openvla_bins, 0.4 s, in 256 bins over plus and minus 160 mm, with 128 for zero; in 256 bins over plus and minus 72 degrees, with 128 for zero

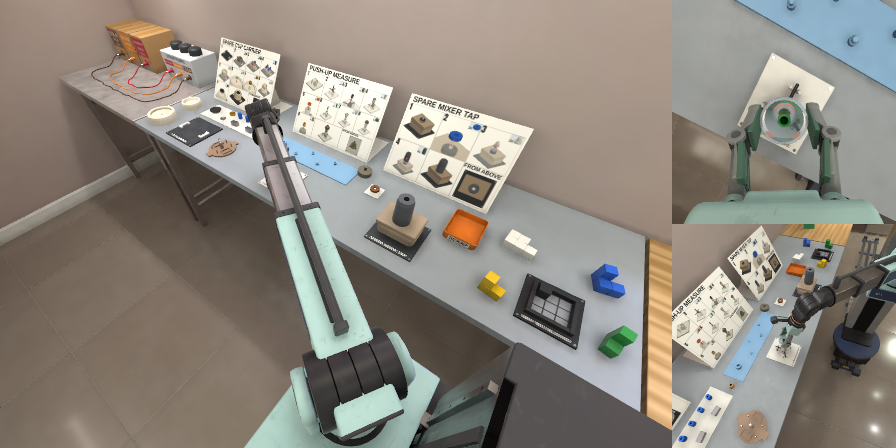R -210 -253 1050, 5 30 95, 99 8 -8, 47. Camera 742, 0 -66 -75

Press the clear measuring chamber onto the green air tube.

128 128 128 129 128 128 83
